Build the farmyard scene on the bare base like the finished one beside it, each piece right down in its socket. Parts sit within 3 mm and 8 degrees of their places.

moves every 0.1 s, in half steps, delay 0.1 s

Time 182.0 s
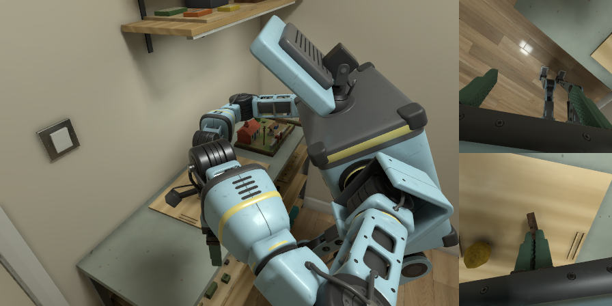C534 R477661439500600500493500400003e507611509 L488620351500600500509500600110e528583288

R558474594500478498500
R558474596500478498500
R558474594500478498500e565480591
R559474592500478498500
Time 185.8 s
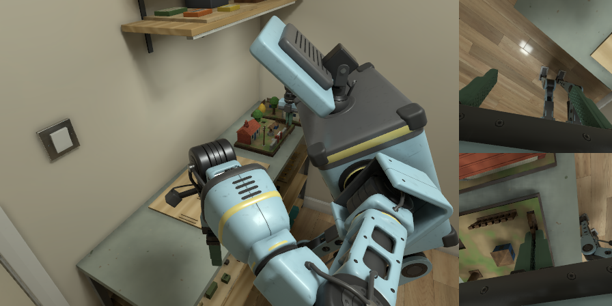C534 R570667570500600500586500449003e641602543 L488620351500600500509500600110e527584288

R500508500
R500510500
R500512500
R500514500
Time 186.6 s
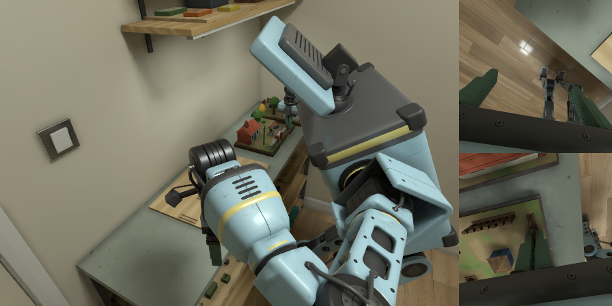C534 R570670570500600500586500449003e641602543 L488620351500600500509500600110e527584288

R500502500500500500510
hold
hold
hold
R500496500
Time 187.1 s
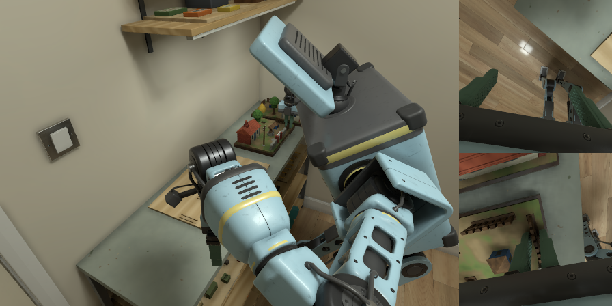C534 R570671570500600500586500449013e641602543 L488620351500600500509500600110e527584288

R500490500
R500478500
R500466500e505496497
R490450489500496500504e498498501
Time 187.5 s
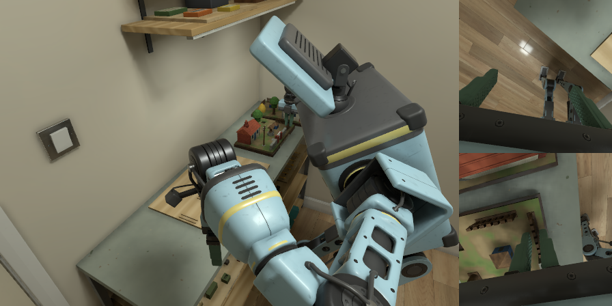C534 R570667570500600500586500449013e641602543 L488620351500600500509500600110e527584288

R472436472500488500500e492494508
R454436453500482500510e474494520
R440448437500476500500e459494531
R432458429498472500506e449496538
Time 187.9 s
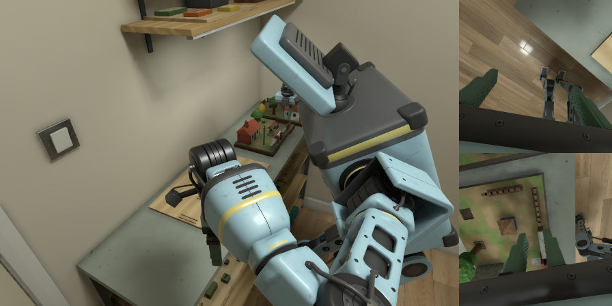C534 R563654563499600500591501458024e639601545 L488620351500600500509500600110e528583288

R428458426498470500500e437498544
R429458424500470500507e426500545
R431460424500472500500e416500544
R431466422500470500508e402502543
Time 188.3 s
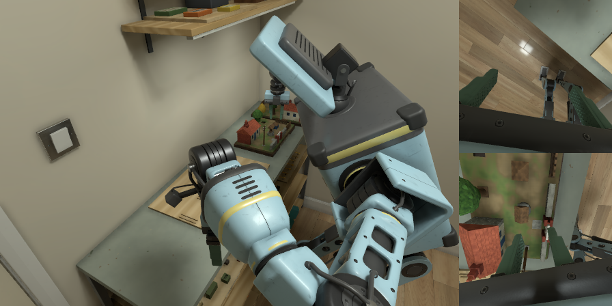C534 R547645546500600500598500480037e625600554 L488620351500600500509500600110e527583288

R429474422500470500500
R428486419502468500507
R432498418506468500500
R434510419512468501505
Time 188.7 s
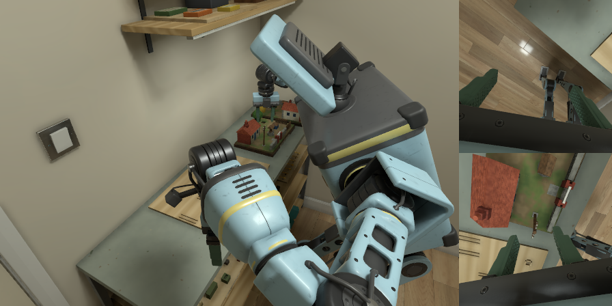C534 R532641529500600502600500503052e603600562 L488620351500600500509500600110e528583288

R435524423518470503500
R438534426521470505500
R441536425521470505500
R441534423521470507500
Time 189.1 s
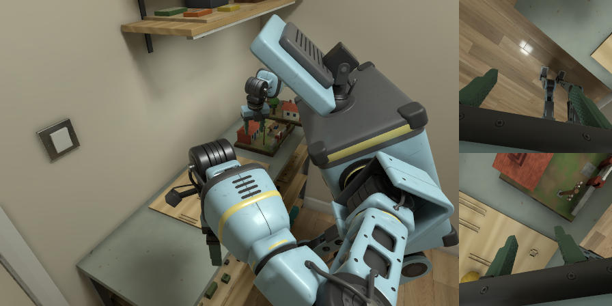C534 R518646512496599516597500526057e573601563 L488620351500600500509500600110e528583288

R441534423520470509500
R446534422520470509500e379514442
R448534421522470512500e383494433
R449532419521470514500e391470426
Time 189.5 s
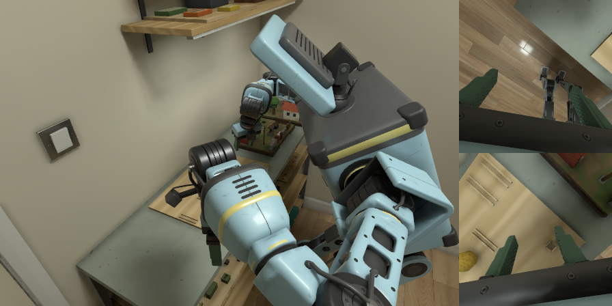C534 R506654495485594529588500547057e544605553 L488620351500600500509500600110e528583288

R449532419519470513500e400462416
R451532419517470513500e410468407
R453534418517470515500e420478403
R455532418516470517500e432500402
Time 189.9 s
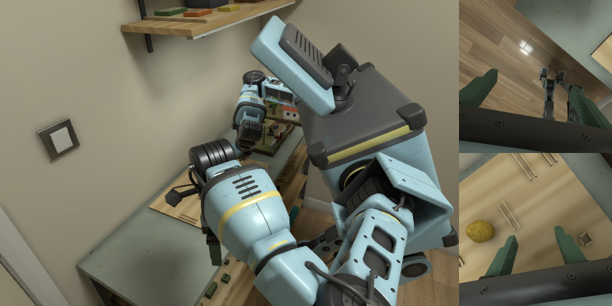C534 R495661477468587538576499565057e522599535 L488620351500600500509500600110e527583288

R456530416514470516500e443510407
R463526428511474515500
R475520446507482512500
R484512467504488507500
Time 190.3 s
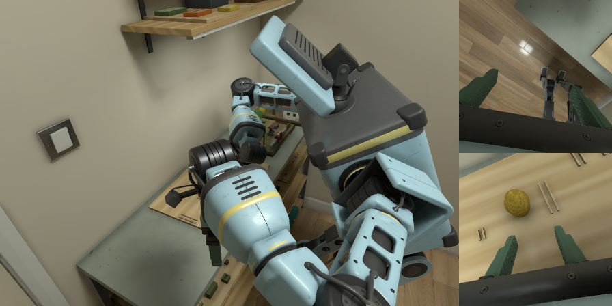C534 R486667461451578538561500579057e509599515 L488620351500600500509500600110e527583288

hold
R499500498
R500500500500500500500
hold
R498498501499500498500
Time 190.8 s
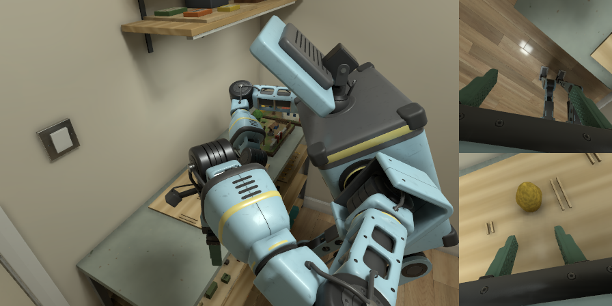C534 R485668458448577537558500581057e507601510 L488620351500600500509500600110e527583288

R492496506494498492500
R485492511489494485500
R482488514485492478500
R478486515484492475500
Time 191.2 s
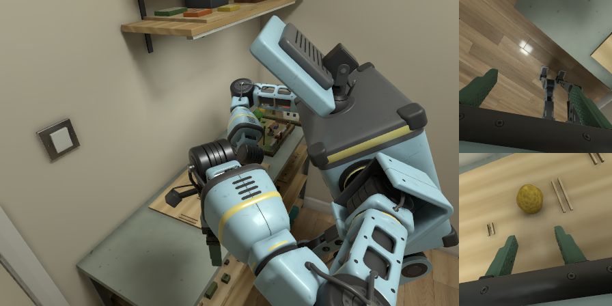C534 R483667459452581533556500583057e509599514 L488620351500600500509500600110e528583288

R475486516484492473500
R475484518482492473500
R477484519483492471500
R477488517485492471500
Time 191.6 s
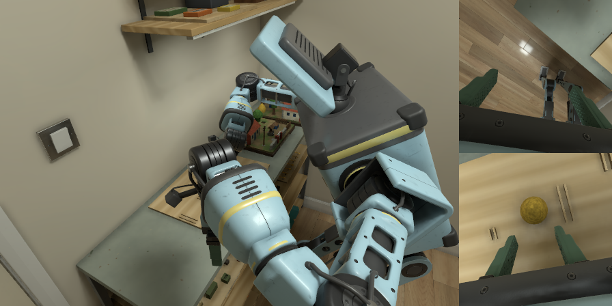C534 R479665462465591522552499586057e514597525 L488620351500600500509500600110e528583288

R477494517484492473500
R477500517484492473500
R479504517486492474500
R484508514489492479500
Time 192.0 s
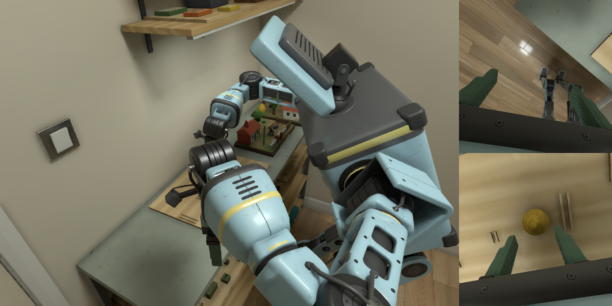C534 R473662466487599506546500589057e517597529 L488620351500600500509500600110e528583288

R489512510492494483500
R495512505496498491500
R498506501
hold
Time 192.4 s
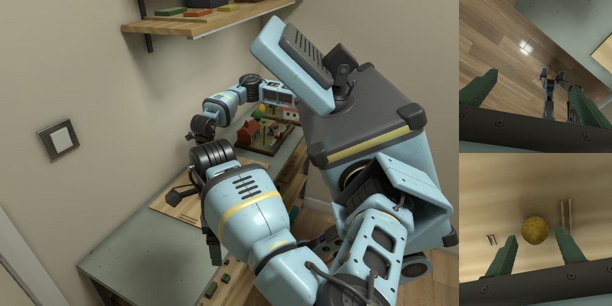C534 R470665469500600500542500591057e517600529 L488620351500600500509500600110e528583288

hold
R500514500
R500526500
R500528498
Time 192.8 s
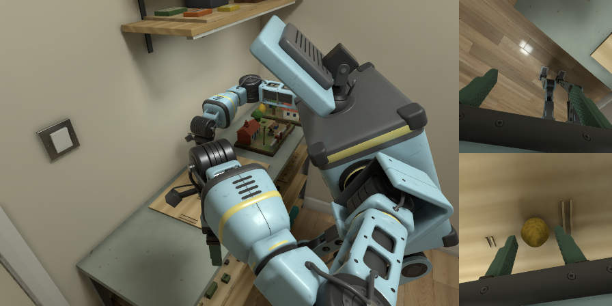C534 R470667469500600500542500591057e517601529 L488620351500600500509500600110e528583288

R500522498
R500518500
R500514500
hold
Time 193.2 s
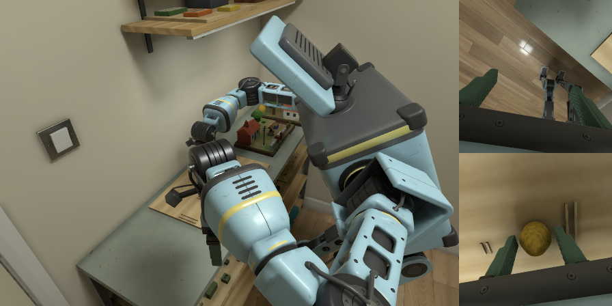C534 R470671469500600500542500591057e517603528 L488620351500600500509500600110e527583288

hold
R500500500500500500473
hold
hold
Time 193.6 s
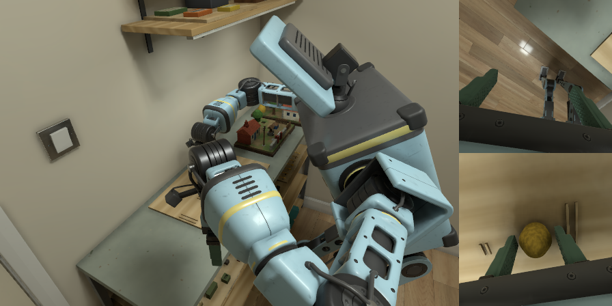C534 R470672468500600500542500591050e517604528 L488620351500600500509500600110e528583288

hold
hold
hold
R501476502
R507454512500504500500e509470513
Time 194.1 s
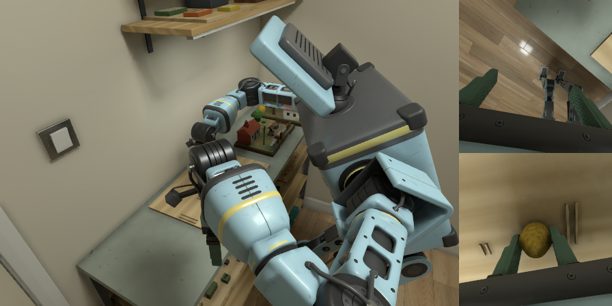C534 R470672469500600500542500591043e517604528 L488620351500600500509500600110e528583288

R524448543500518500500
R541454573500530500500
R550456587500534500500
R553456592500536498500
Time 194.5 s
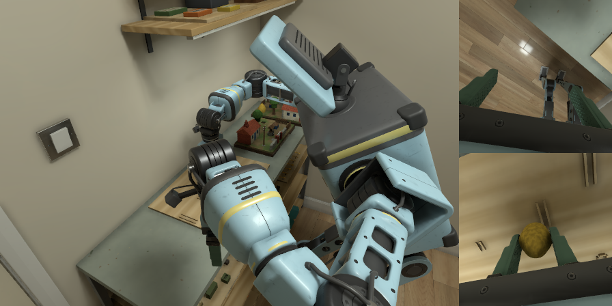C534 R476661479499600500555500583043e523598536 L488620351500600500509500600110e528583288

R551456590500536498500
R550458587500536500500
R551458590500536500500e587486554
R551458590500534498500
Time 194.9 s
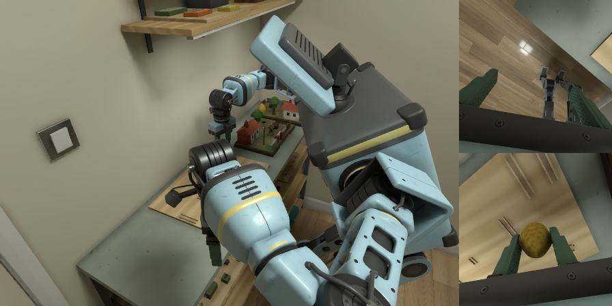C534 R488651499499600500576501565043e541596551 L488620351500600500509500600110e528583288

R551458590500536498500
R551460590500536498500
R551456590500534500500
R551456590500534500500
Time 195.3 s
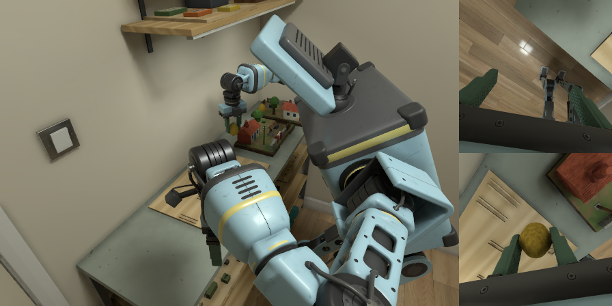C534 R499642519500600500591500543043e561595560 L488620351500600500509500600110e528583288

R549458589500536498500
R551462592500538498500
R553472592500536500500
R554480596500538500500
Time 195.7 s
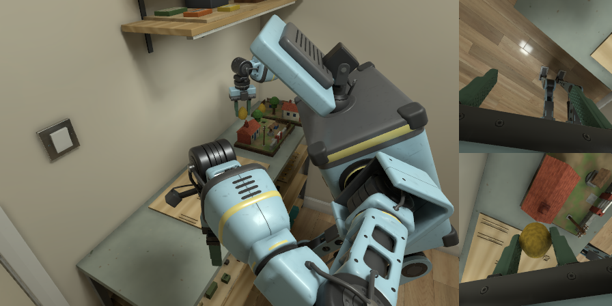C534 R510633539500600500599500516043e578597564 L488620351500600500509500600110e528583288

R554486596502538499500
R554488596502538499500
R554488595500538500500e549522496 Le500498500
R556486595500538500500
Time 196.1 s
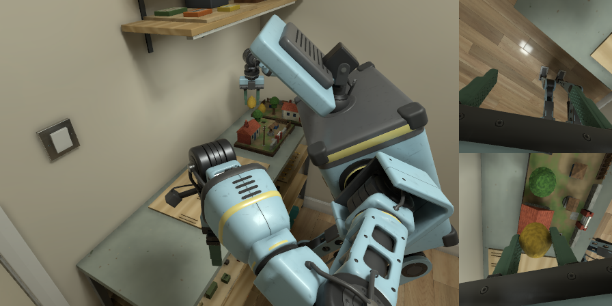C534 R522630560500600500599500487043e593601564 L488620351500600500509500600110e528583288

R556488597502538500500
R552498594502536499500
R544532577500530498500
R533570558500522498500
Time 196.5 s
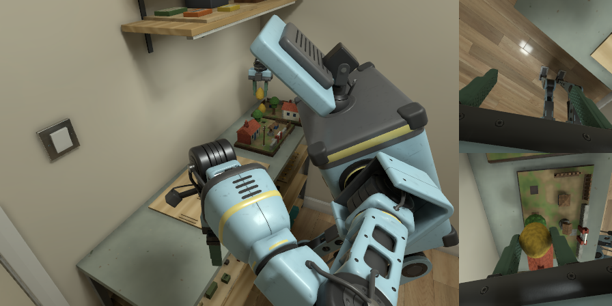C534 R534629580500600500592500461043e602605563 L488620351500600500509500600110e528583288

R524596541502516500500
R516604527502510500500
R510604519502508500500
R507600512
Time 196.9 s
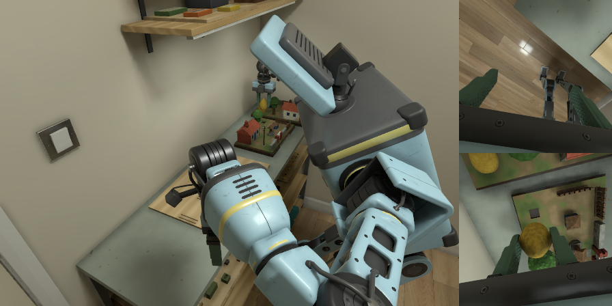C534 R539650588501600500587499451043e609606561 L488620351500600500509500600110e528583288

R505580505e505508497
R501556502
R500528500
hold
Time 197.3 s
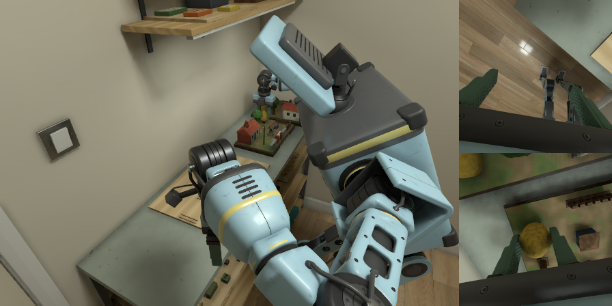C534 R540666590500600500586500449043e610607560 L488620351500600500509500600110e528583288

hold
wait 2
R498502500500502500500
R499506498
R499508498
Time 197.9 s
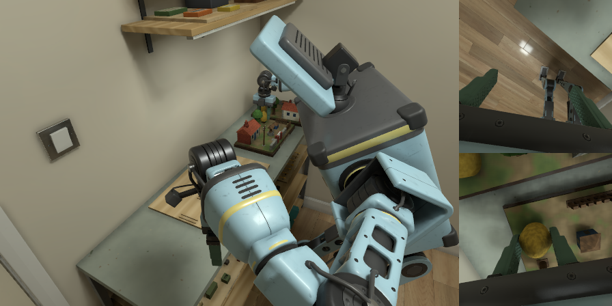C534 R539666589500600500586500449043e610607560 L488620351500600500509500600110e528583288

R500510500
R500510500
R500510500
R500510500
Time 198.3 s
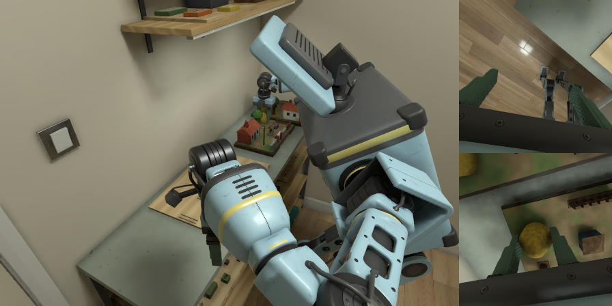C534 R539668589500600500586500449043e610607560 L488620351500600500509500600110e528583288

R500510500
R500506500
R500502500
hold
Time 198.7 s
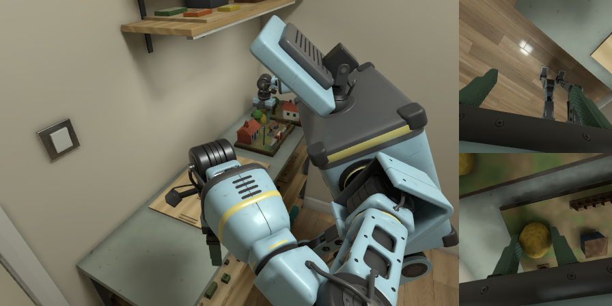C534 R539670589500600500586500449043e610607560 L488620351500600500509500600110e528583288

hold
R500502500500500500510
R500502500500500500509
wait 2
R500496500
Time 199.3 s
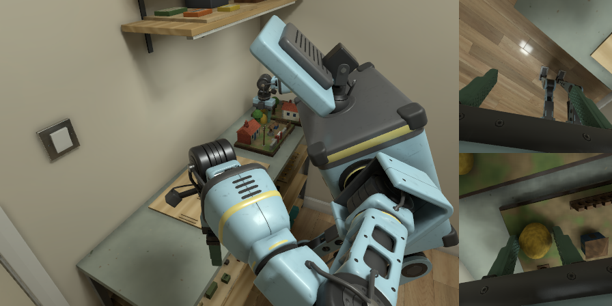C534 R539670589500600500586500449052e610607560 L488620351500600500509500600110e528583288

R500490500
R500482500
R498472500
R498454500
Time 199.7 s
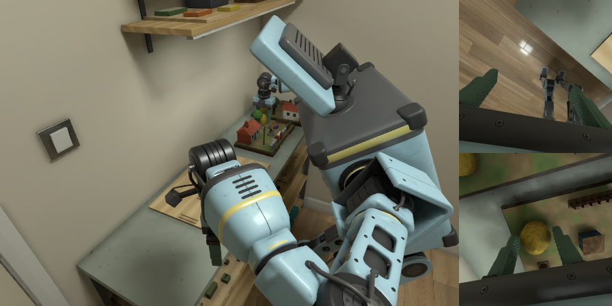C534 R539668589500600500586500449052e610607560 L488620351500600500509500600110e528583288

R500432500e502504499
R510418494500500500512e507506498
R529412483e520508493
R549416471498500500531e538498487
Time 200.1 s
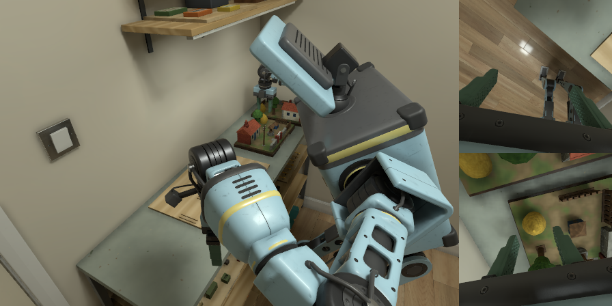C534 R541652588500600501586500449060e611607560 L487620351500600500509500600110e528583288

R565424465e554482481 Le500498502
R570430460500500500524e563468473
R570434460e564458469
R560440466498500500513e553452470
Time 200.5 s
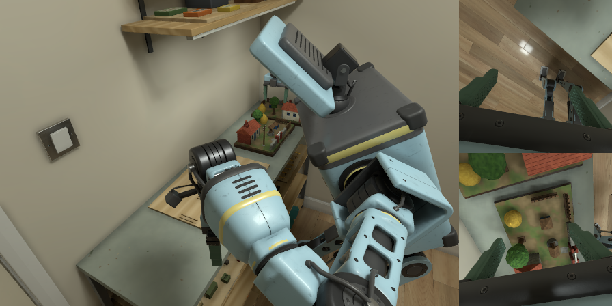C534 R554636581499600501586501449102e622604556 L488620351500600500510500600110e528583288

R544456472e539458475
R527474484e523470483
R510490494e510488492
hold
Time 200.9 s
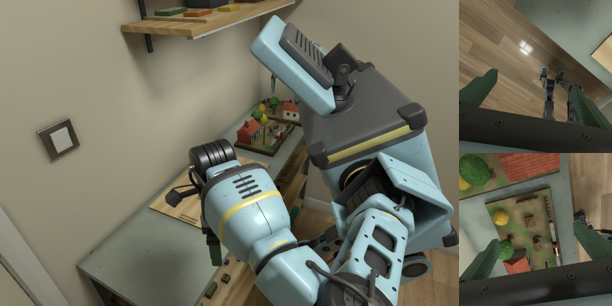C534 R563627576500600500586500449110e631596550 L488620351500600500509500600110e528583288

hold
hold
hold
hold
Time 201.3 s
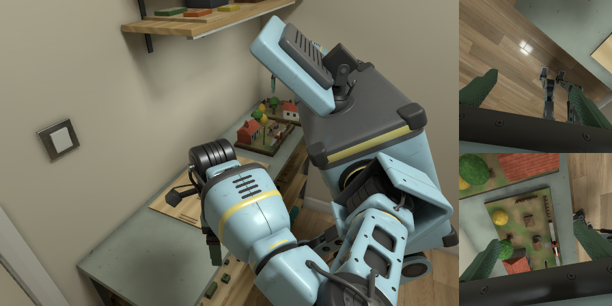C534 R563627575500600500586500449110e632596550 L488620351500600500509500600110e528583288

hold
hold
hold
hold
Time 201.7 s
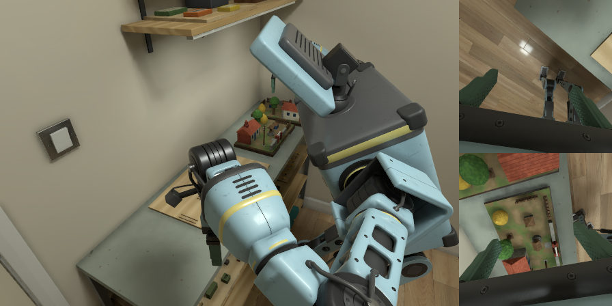C534 R563627576500600500586500449110e632596550 L488620351500600500509500600110e528583288

done
